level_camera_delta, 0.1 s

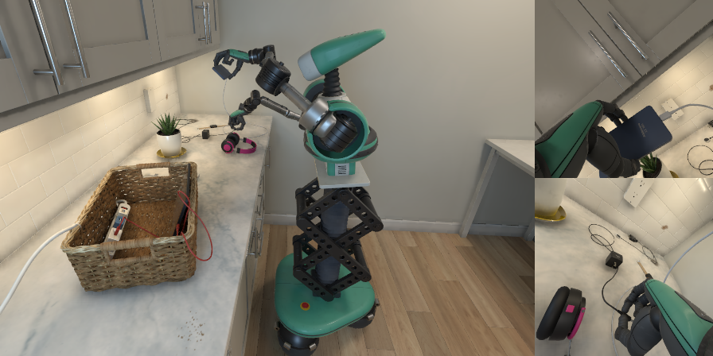R -164 531 1551, -5 100 3, -87 -6 48, 0, tips 18 36 106, 19 54 108, 7 45 62, -10 42 56, -22 42 51. L -196 198 1417, -69 72 5, 72 69 -9, 65, tips 14 -5 124, 24 -85 125, 6 -85 125, -10 -43 56, -22 -42 51. Base. Camera 1494, 0 47 88, 100 -1 0

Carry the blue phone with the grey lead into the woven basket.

R495511487500482500500t500505498i501494497m500500500r500500500l500500500 L500499500500500500485t502473497i499513499m500511499r500500500l500500500
